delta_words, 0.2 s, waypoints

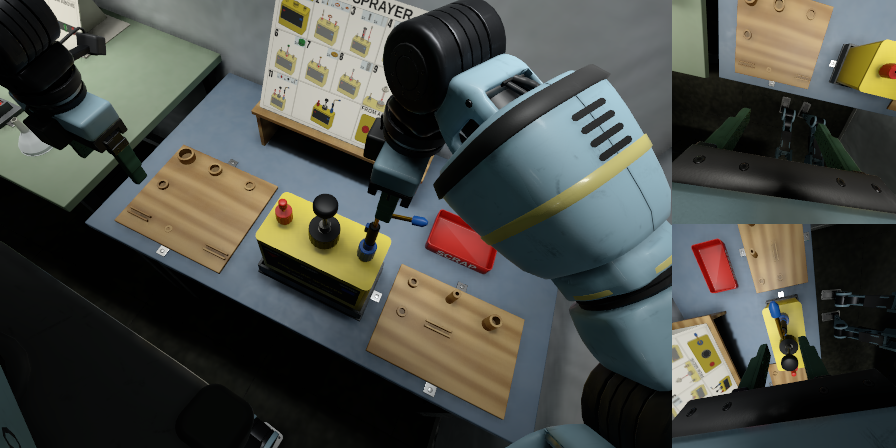R 95 385 245, 0 100 0, -40 0 -92, 40. L -310 430 323, -1 100 0, 90 1 -44, 90. Base. Camera 769, 5 88 47, 100 -6 0

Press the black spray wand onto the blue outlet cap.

R right 24 up 3 near 30 ccw 14 open 33 L right 0 B500500500
